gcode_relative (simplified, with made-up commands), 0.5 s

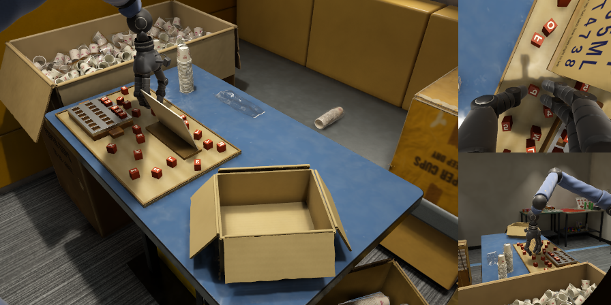R 653 -688 812, -11 -10 -99, -95 31 7, 24, tips 0 -24 177, 15 22 178, -15 22 178. Base. Camera -432 -1117 1492, 77 13 -62, 16 -99 0

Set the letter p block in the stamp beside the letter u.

G91 G1 X1.4 Y-0.3 Z-17.9 A0.0 B0.0 C0.0 S13.3
M100 (thumb) 0.0 6.5 -1.0
M100 (index) 0.0 -4.1 0.1
M100 (middle) 0.0 -4.4 0.3
